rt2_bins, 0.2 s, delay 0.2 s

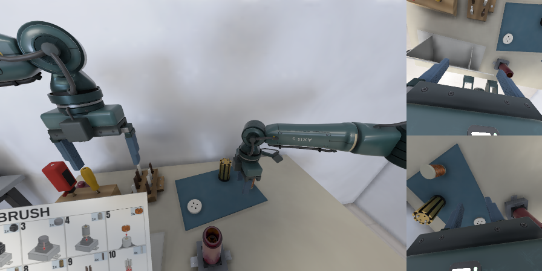R 433 -205 138, 0 1 -100, -100 7 0, 50. L 384 162 332, 0 0 -100, 0 -100 0, 110. Base. Head -9 29. Camera 119 -14 529, 86 -13 -49, -15 -99 0

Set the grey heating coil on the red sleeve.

0 153 104 122 129 128 97 140 128 128 128 128 128 128 0 128 128 128 128 128
